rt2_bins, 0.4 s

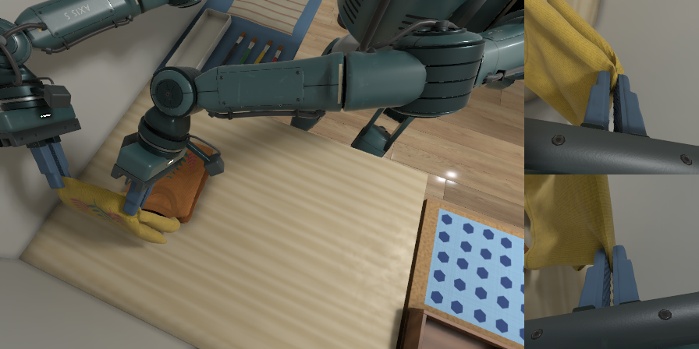R 742 -213 259, 45 58 -69, 65 32 69, 5. L 682 -84 260, 74 1 -68, 64 32 70, 6. Base. Camera 631 146 684, -29 -25 -93, -68 74 1

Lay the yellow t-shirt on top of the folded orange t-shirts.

0 125 127 106 131 121 129 255 126 126 107 131 122 127 242 128 128 128
